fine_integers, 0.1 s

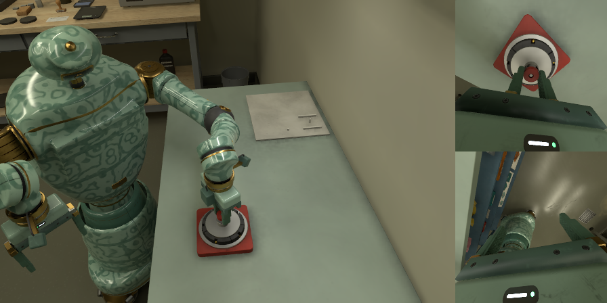R 434 -270 130, 0 0 -100, 0 -100 0, 110. L 619 63 78, 0 0 -100, 97 -25 0, 29. Base. Camera 992 -273 748, -53 52 -67, 73 68 -4
43358,-26975,13020,31410,27,-14,11000,61863,6336,7805,24842,19164,-43,2875,0,0,0

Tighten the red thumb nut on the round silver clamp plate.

43357,-26932,13029,31405,26,-17,11000,61953,6463,7944,24765,19274,80,4375,-1,4,1
